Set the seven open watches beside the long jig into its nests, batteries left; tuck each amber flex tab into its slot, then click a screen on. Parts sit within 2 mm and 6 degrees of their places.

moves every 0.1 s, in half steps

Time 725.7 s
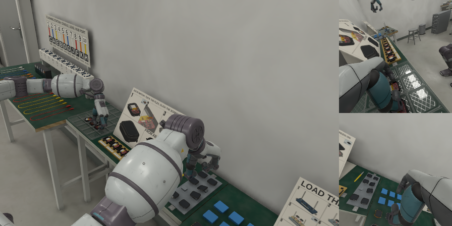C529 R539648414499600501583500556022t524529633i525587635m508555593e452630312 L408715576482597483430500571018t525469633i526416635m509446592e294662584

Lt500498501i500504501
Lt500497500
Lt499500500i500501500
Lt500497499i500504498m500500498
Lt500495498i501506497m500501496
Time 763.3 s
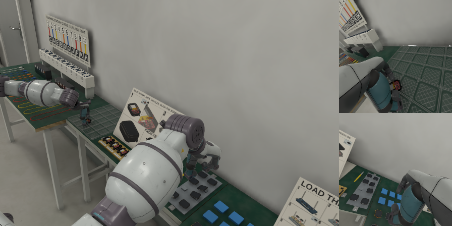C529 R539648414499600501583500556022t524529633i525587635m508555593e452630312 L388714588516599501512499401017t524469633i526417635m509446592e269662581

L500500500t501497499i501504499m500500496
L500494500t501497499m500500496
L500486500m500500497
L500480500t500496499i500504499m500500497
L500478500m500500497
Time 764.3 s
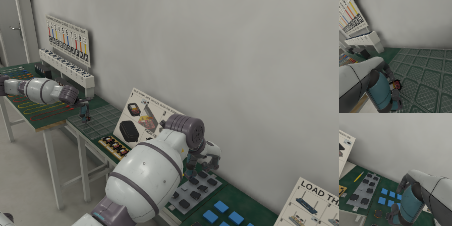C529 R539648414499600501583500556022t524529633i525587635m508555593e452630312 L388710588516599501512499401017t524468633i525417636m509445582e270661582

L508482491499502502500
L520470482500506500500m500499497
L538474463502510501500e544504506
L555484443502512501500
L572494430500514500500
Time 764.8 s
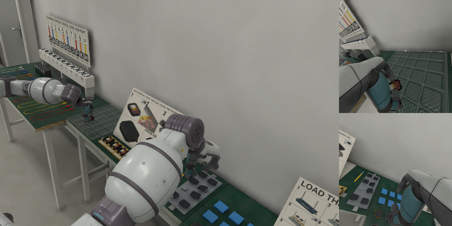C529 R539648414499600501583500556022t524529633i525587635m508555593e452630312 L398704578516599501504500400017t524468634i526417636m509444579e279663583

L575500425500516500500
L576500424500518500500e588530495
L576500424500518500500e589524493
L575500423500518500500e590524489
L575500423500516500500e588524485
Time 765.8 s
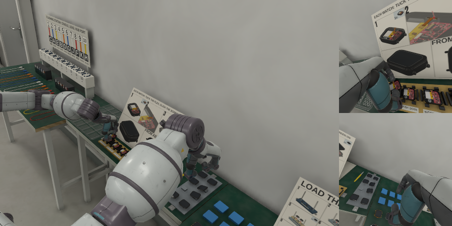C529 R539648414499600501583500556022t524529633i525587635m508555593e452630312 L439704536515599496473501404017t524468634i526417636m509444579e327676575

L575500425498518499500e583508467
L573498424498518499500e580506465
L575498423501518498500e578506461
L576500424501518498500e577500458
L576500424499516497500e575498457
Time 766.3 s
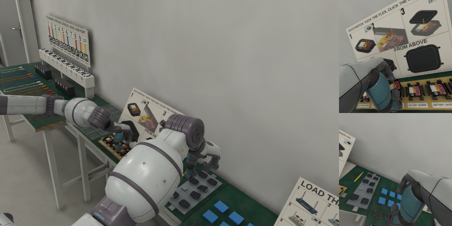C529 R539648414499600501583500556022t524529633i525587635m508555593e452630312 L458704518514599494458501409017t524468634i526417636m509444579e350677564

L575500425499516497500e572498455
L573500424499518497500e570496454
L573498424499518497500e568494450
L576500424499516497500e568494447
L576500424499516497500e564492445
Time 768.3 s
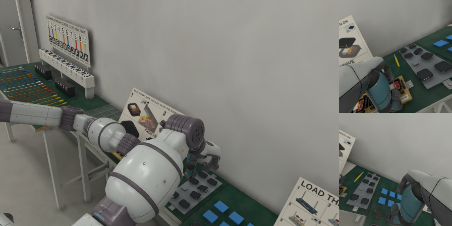C529 R539648414499600501583500556022t524529633i525587635m508555593e452630312 L504712472514599490429503429017t524468634i526417636m509444579e388675530

L500512500
L500510500502500501500t501494498i501506498
Lt500498499i500502499
Lt500501500i500499500
hold
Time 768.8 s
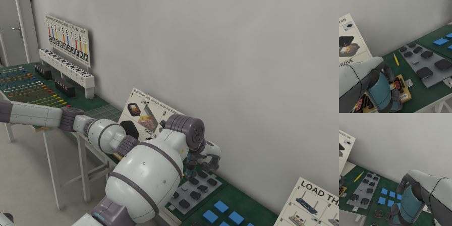C529 R539648414499600501583500556022t524529633i525587635m508555593e452630312 L504714472513599491429503430018t524468633i525416636m509444579e388676529

Lt500502500i500499500
Lt500502500i500499500
Lt500503500i500497500
hold
Lt500501500i500497500m500501502
Lm500501507
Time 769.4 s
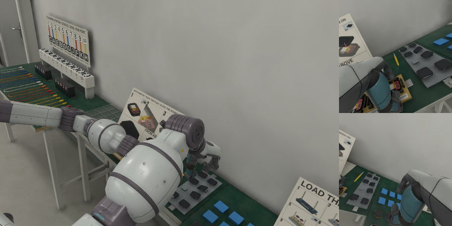C529 R539648414499600501583500556022t524529633i525587635m508555593e452630312 L504714472513599491429503430023t524472633i525413636m509445580e388676529

Li500500499m500502509
Lm500501509
Lm500500507
hold
Lt500499500
L500498500m500500501
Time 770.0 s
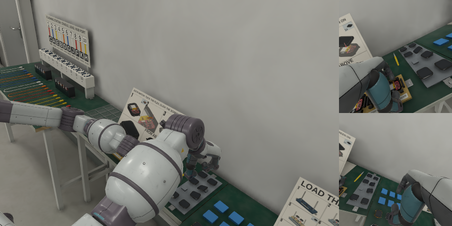C529 R539648414499600501583500556022t524529633i525587635m508555593e452630312 L504714472513599491429503430022t524471633i525413635m509446592e388676529

L500484500
L500468500
L503448499502498504500e517466497
L507442497504498508500e527454489
L511454495508500513500
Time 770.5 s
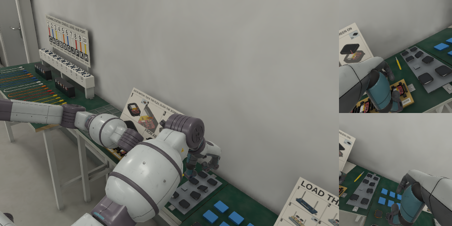C529 R539648414499600501583500556022t524529633i525587635m508555593e452630312 L504706472512599492430503429021t524471633i525413635m509446592e391670529

L512478496511498515500
L512490496510498514500
L509496497508500510500
L504500498504500505500
L500500500
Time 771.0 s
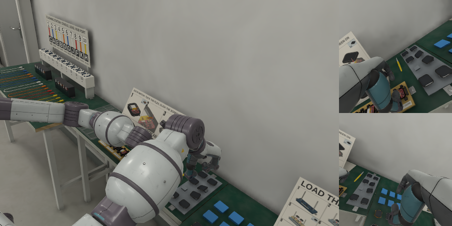C529 R539648414499600501583500556022t524529633i525587635m508555593e452630312 L507701471500600500430500429021t524471633i525413635m509446592e397664522

hold
hold
Li500499501
Lt516492503i499491503m499499507
Lt545470500i500463510m498487538
Lt559447486i505432499m496434562
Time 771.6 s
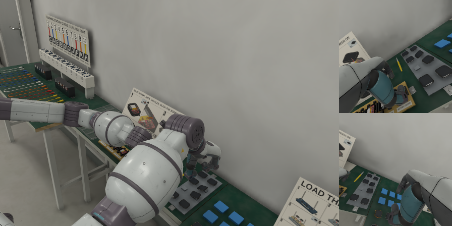C529 R539648414499600501583500556022t524529633i525587635m508555593e452630312 L506701471501600500430500428019t554455637i524390644m507442617e397664522

Lt546430468i509430487m498381536
Lt508428457i510449477m500380494
Lt493450465i509476483m501426470
Lt485473481i504495495m501485490
Lt492494498i498513512m500509507
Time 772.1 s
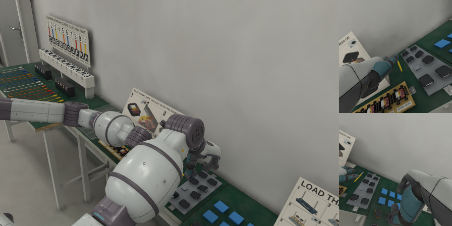C529 R539648414499600501583500556022t524529633i525587635m508555593e452630312 L506701471501600500430500428035t579375591i537326623m506315630e397664522

Lt495516512i489549531m499557526
Lt488535518i489588532m500607500
Lt474551512i494594518m502609461
Lt459556496i500570500m503571443
Lt470539493i501532495
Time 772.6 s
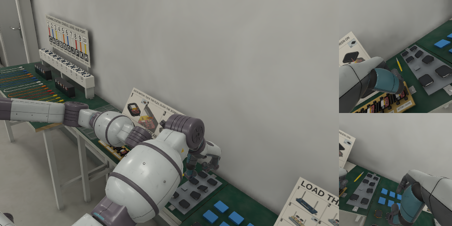C529 R539648414499600501583500556022t524529633i525587635m508555593e452630312 L506701471501600500430500429000t545431606i526438654m508443605e397664522

Lt483521494m501505487
Lt487506497i499498501m500502492
L499502502t488506497
L494510505t488507496i499495500
L488520511t488511499i499494500m500500499
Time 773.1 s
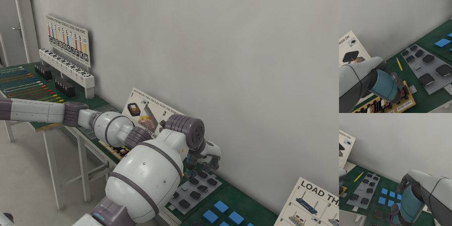C529 R539648414499600501583500556022t524529633i525587635m508555593e452630312 L506702472501600500430500428000t544435605i529455647m508446593e396664523

L492524509t490510499i498490501
L497522505t489511499i496482505
L500516500t490512499i495479507
L500514500t493506498
L500510500t496503497i499498501
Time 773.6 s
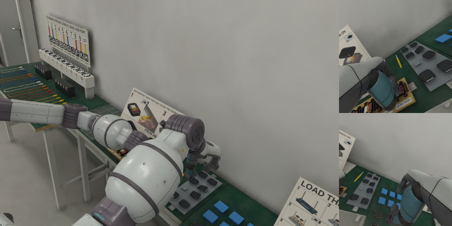C529 R539648414499600501583500556022t524529633i525587635m508555593e452630312 L505707473500600500430500428000t533447604i526438651m508446593e395668524

L500508500t497501497i499498502
Li499501501
Lt499499499i500502501
Li500503501
Lt499499499
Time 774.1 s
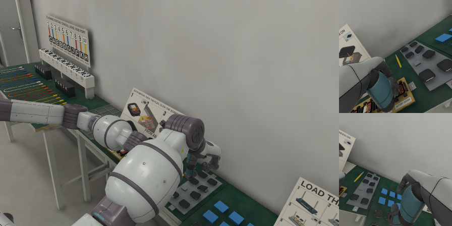C529 R539648414499600501583500556022t524529633i525587635m508555593e452630312 L505708473501600500430500428000t530446601i526439653m508446593e395668524

L500502500t500499499i500502500
L500504500t500499499i500502500
Lt500499499i500497501
L500506500i500498501e501494503
Li500500499
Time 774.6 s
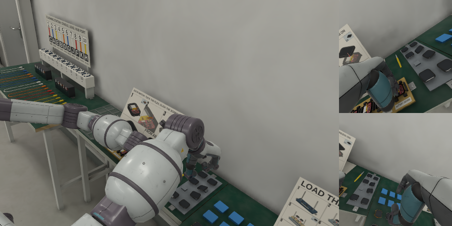C529 R539648414499600501583500556022t524529633i525587635m508555593e452630312 L505708473501600500430501428000t530445600i526441653m508446593e395668524

Li500499500
Li500501500
L500502500i500499501
L500494500i500501500
L499484502i501505498
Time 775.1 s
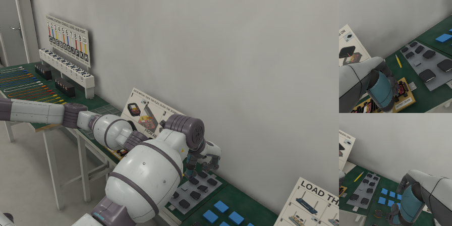C529 R539648414499600501583500556022t524529633i525587635m508555593e452630312 L505707473501600500430500428000t530445600i526442653m508446593e395667524

L489478509i500503499
L478478521i500498501
L461484539i499496502
L451494551e461504558
L454510546
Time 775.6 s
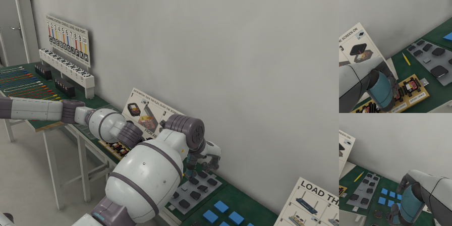C529 R539648414499600501583500556022t524529633i525587635m508555593e452630312 L496703482501600500430501428000t530446600i526440654m508446593e389667533

L467518534
L484522516
L496518502
L500514500
L500508500
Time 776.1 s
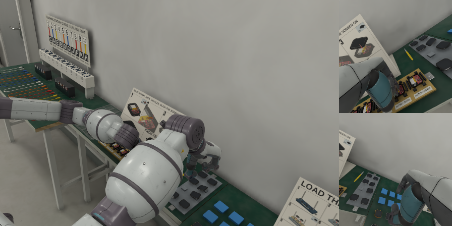C529 R539648414499600501583500556022t524529633i525587635m508555593e452630312 L493708485501600500430500429000t530446600i526440654m508446593e384670538

L499504502
hold
L500504500
hold
L500502500
L500494500
L499484502
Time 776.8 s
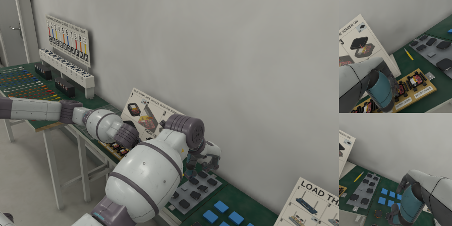C529 R539648414499600501583500556022t524529633i525587635m508555593e452630312 L493707485501600500430500428000t530446600i526440654m508446593e384670538

L490478510
L477478523e485486526
L461486539e468492543
L452494549e455500552
L454510546
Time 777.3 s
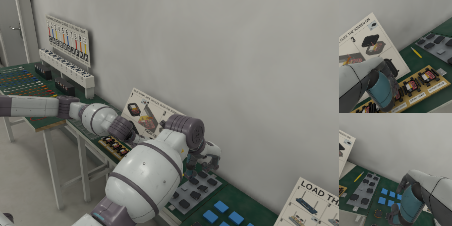C529 R539648414499600501583500556022t524529633i525587635m508555593e452630312 L484703494501600500430501428000t530446600i526440654m508446593e378669546

L467518534
L484520516
L497516505
L501514498
L501510498
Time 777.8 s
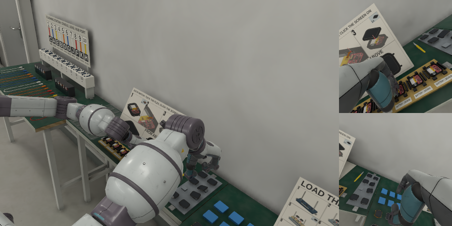C529 R539648414499600501583500556022t524529633i525587635m508555593e452630312 L481708496501600500430500428000t530446600i526440654m508446593e373672550

L500504500
hold
hold
L500494500
L499484502
L490478510
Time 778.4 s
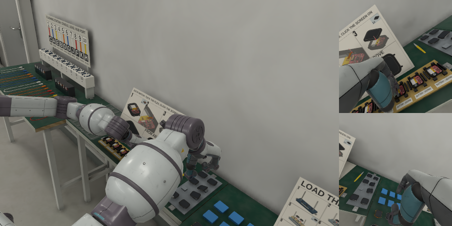C529 R539648414499600501583500556022t524529633i525587635m508555593e452630312 L481706497501600500430500428000t530446600i526440654m508446593e373671550

L478478521e483486522
L461484539e462492537
L448494552e447496546
L454510546
L469518532
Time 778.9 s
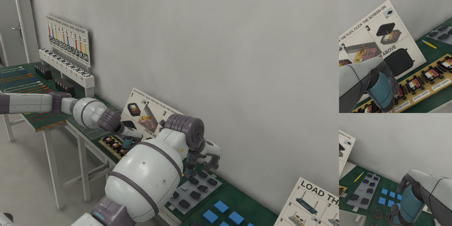C529 R539648414499600501583500556022t524529633i525587635m508555593e452630312 L470704507501600500430501428000t530446600i526440654m508446593e363670559

L484522516
L497516505
L500512500
L500510500
hold
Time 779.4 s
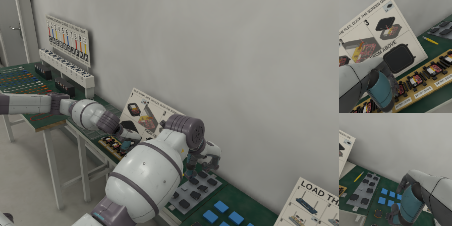C529 R539648414499600501583500556022t524529633i525587635m508555593e452630312 L469708509501600500430500429000t530446600i526441654m508446593e360672561

hold
hold
L500494500
L498484503
L490478510
L478478521e481484521
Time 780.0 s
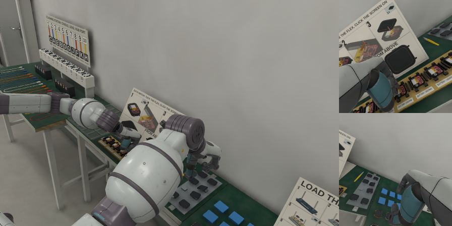C529 R539648414499600501583500556022t524529633i525587635m508555593e452630312 L468705509501600500430500428000t530446600i526440654m508446593e359671561

L461484539e461484532
L449494550
L455508544
L469518532
L484520516
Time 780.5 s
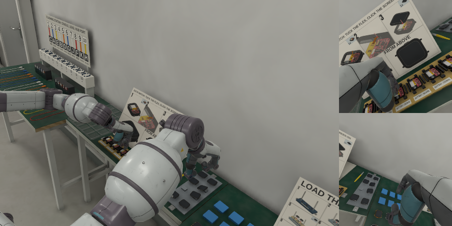C529 R539648414499600501583500556022t524529633i525587635m508555593e452630312 L457705520501600500430501428000t530446600i526440654m508446593e346670569

L495518504
L500512500
L500508500
L500504500
hold
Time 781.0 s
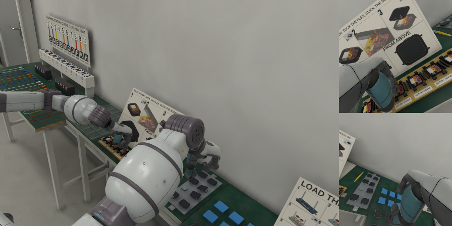C529 R539648414499600501583500556022t524529633i525587635m508555593e452630312 L456708520501600500430500428000t530446600i526440654m508446593e345672569

hold
L500494500
L498484503
L490478510e492482512
L478478521
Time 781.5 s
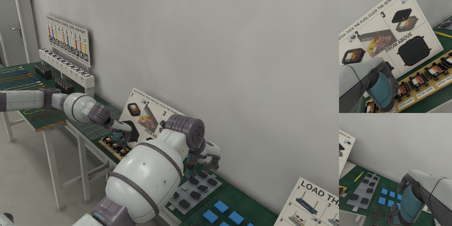C529 R539648414499600501583500556022t524529633i525587635m508555593e452630312 L455704522501600500430501428000t530446600i526440654m508446593e344670570

L461486539
L451496551
L454508546
L469516532e454496517
L484520516
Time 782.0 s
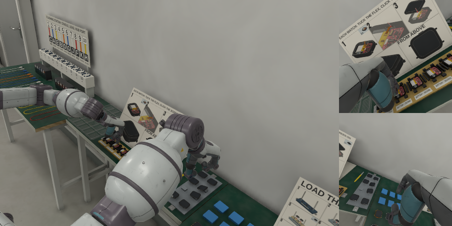C529 R539648414499600501583500556022t524529633i525587635m508555593e452630312 L444706532501600500430501428000t530446600i526440654m508446593e330669577

L495518504
L500514500
L500510500
hold
hold
hold
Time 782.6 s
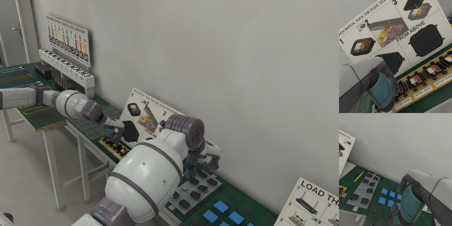C529 R539648414499600501583500556022t524529633i525587635m508555593e452630312 L444708532501600500430500428000t530446600i526440654m508446593e329670577

L500494500
L499484502
L490478510
L477478523
L461486539
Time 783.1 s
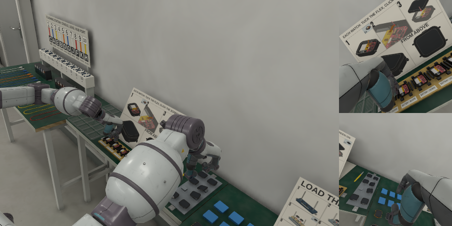C529 R539648414499600501583500556022t524529633i525587635m508555593e452630312 L441703536501600500430501429000t530446600i526440654m508446593e327668578

L449496550e435482521
L454508546e437486518
L469516532e452494511
L484520516
L497518505
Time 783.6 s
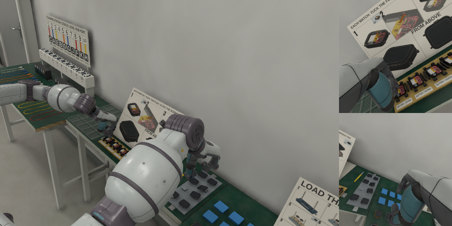C529 R539648414499600501583500556022t524529633i525587635m508555593e452630312 L432706544501600500430500428000t530446600i526440654m508446593e312666582

L500514500
L500510500
hold
hold
hold
R496518509500498500500 L500494500
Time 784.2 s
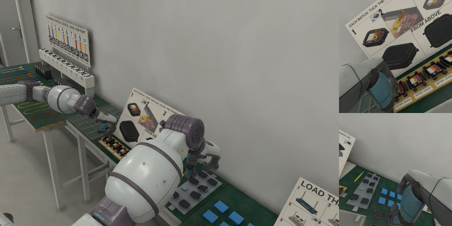C529 R539648414499600501583500556022t524529633i525587635m508555593e452630312 L432708544501600500430500428000t530446600i526441654m508446593e312667582

R491536520 L500484500
R484556530498496499500 L500476500
R480568540497494498500 L500472500
R476582546497492498500 L497466505
R475586551498492499500 L489464512
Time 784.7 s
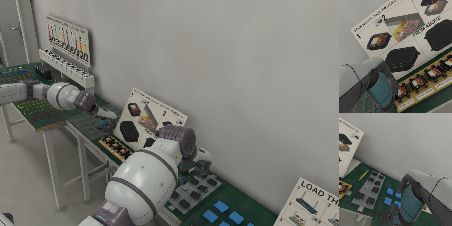C529 R535661421500600499581500559022t524529633i525587635m508555593e453634313 L432702544501600500430500428000t530446600i526440654m508446593e313664582

R475590551498492499500e508516513 L470470530
R473590550498492499500 L452476549e434470515
R472588549499492497500 L437480564e412466515
R472588551499492497500 L431484569e404470510
R473590550497492498500 L430488571e399468506
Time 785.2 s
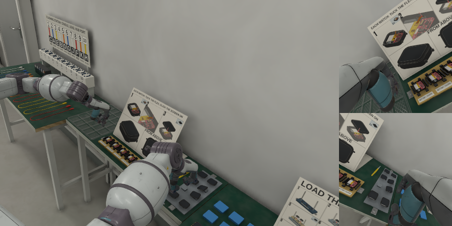C529 R528688436502600497575500566022t524529633i525587635m508555593e456640318 L418695558501600500430501428000t530446600i526440654m508446593e294657585

R475588548497492498500 L430486571
R476580546499492497500 L429484572
R476568542499494497500 L429486572
R482548534498496499500 L429486572
R488530525498496499500 L429486572
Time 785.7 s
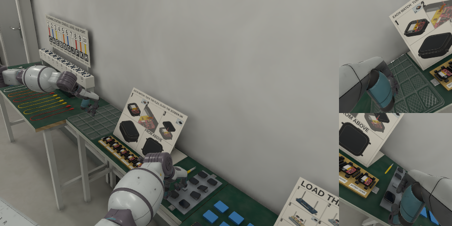C529 R522707448504600495571501570022t524529633i525587635m508555593e459648325 L399691577501600500430500429000t530446600i526440654m508446593e267648584

R493514514 L431486569
R497504505 L437488561
L449490550
L461490539
L480496523
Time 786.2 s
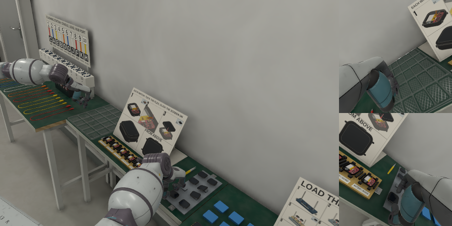C529 R521709449505600495571500571022t524529633i525587635m508555593e459649326 L384688592501600500430501429000t530446600i526440654m508446593e249640579

L494500508
hold
L500500500
R498502499502500501500
R495508489507500507500
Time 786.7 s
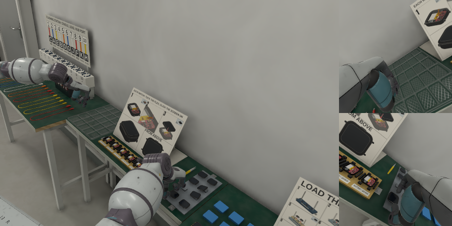C529 R521709449504600495571500571022t524529633i525587635m508555593e459649326 L383688593501600500430500428000t530446600i526440654m508446593e248639578

R491514482512500511500
R492516483
R496516492
R499514502501500503500
R501514503
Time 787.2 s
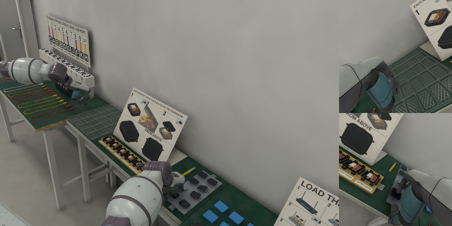C529 R519713447499600500571500571022t524529633i525587635m508555593e457650322 L383688593501600500430500428000t530446600i526440654m508446593e248639578

hold
hold
R500500500
R504494505498500499500
R514494519496500492500i499501501
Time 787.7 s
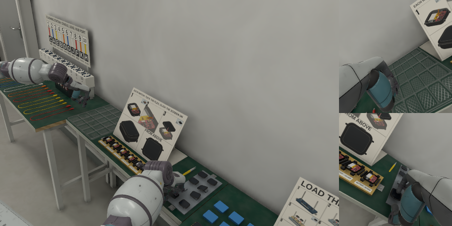C529 R520713448500600500571500571022t524529633i525587635m508555593e457650322 L383688593501600500430500428000t530446600i526440654m508446593e248639578

R521498529492500487500
R517504521492500490500e514500526
R507508507
R503508499
R498510499
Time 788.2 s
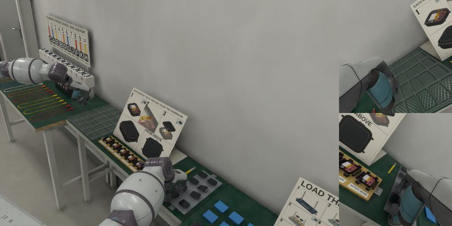C529 R523714451505600496571499571022t524529633i525588635m508555593e460651328 L383688593501600500430500428000t530446600i526440654m508446593e248639578

hold
R499502502
Rt500502500i500498500
Rt500505500i501495500
Ri501495500
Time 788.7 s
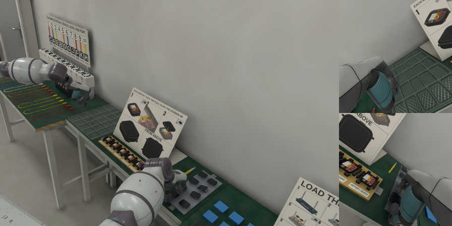C529 R523715451505600496571499571018t524531633i525585636m508555593e460651328 L383688593501600500430500428000t530446600i526440654m508446593e248639578

Ri501495500
Rt500498500i500499500
Rt500500499i500498499m500500499
Ri500497498m500500496
Rt501503499i501496499
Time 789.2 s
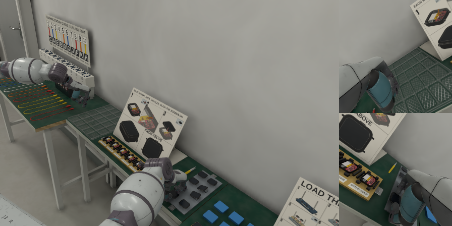C529 R523715451506600496571499571016t524532633i526582635m508555590e460651328 L383688593501600500430500428000t530446600i526440654m508446593e248639578

Rt501503499m500500496
R500494500m500500496
R500488500t500503499i500497499m500500496
R500480500
R500478500
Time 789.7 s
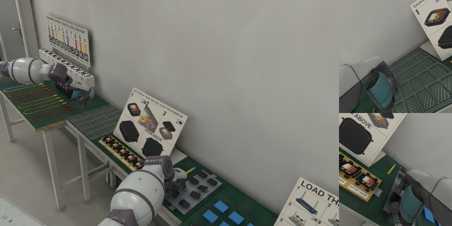C529 R523711451506600496571499571015t524533633i526582635m508555585e460650327 L383688593501600500430500428000t530446600i526440654m508446593e248639578

R500484500
hold
hold
hold
R492486509
R479474520
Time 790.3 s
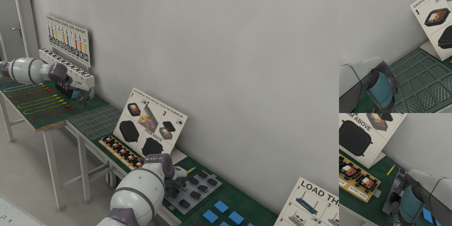C529 R522709452505600496571499571014t524533633i526582635m508555585e460649328 L383688593501600500430500428000t530446600i526440654m508446593e248639578

R461478539
R445488557e515500532
R434496569e518506541
R429498575e519510550
R424502576e521512555
